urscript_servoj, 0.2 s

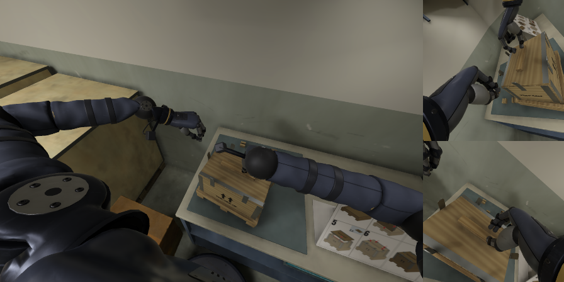R joints 74 11 -91 112 35 -90 94, 450 86 249, 1 9 -100, 99 12 2, 16, tips 15 31 124, 24 63 125, 7 63 125, -10 40 66, -21 39 59. L joints 58 88 -75 116 122 -29 -57, 463 293 280, 25 -21 -95, -52 80 -31, 0, tips 15 -43 124, 24 -51 125, 6 -51 125, -10 -41 61, -22 -41 55. Torso joints 795. Base. Camera 118 39 734, 58 33 -74, 49 -87 0
servoj([1.2846, 0.1906, -1.5810, 1.9512, 0.6168, -1.5750, 1.6476]) # right
rq_move(211) # right
set_thumb([0.015, 0.031, 0.124]) # right
set_index([0.024, 0.063, 0.125]) # right
set_middle([0.007, 0.063, 0.125]) # right
set_ring([-0.010, 0.040, 0.066]) # right
set_little([-0.021, 0.039, 0.059]) # right
servoj([1.0149, 1.5295, -1.3013, 2.0237, 2.1317, -0.5003, -0.9904]) # left
rq_move(255) # left
set_thumb([0.015, -0.043, 0.124]) # left
set_index([0.024, -0.051, 0.125]) # left
set_middle([0.006, -0.051, 0.125]) # left
set_ring([-0.010, -0.041, 0.061]) # left
set_little([-0.022, -0.041, 0.055]) # left
set_torso([0.795])
set_base([0.000, 0.000, 0.0000])

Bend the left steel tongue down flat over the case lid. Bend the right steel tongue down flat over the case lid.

servoj([1.3027, 0.2960, -1.6163, 2.0480, 0.5604, -1.4804, 1.5497]) # right
rq_move(223) # right
set_thumb([0.016, 0.034, 0.123]) # right
set_index([0.024, 0.061, 0.125]) # right
set_middle([0.006, 0.060, 0.124]) # right
servoj([0.9641, 1.5088, -1.3546, 2.1071, 1.8618, -0.3409, -0.8431]) # left
set_thumb([0.015, -0.047, 0.123]) # left
set_index([0.023, -0.048, 0.124]) # left
set_middle([0.006, -0.049, 0.125]) # left
set_little([-0.021, -0.040, 0.055]) # left
set_base([0.000, 0.000, 0.0003])
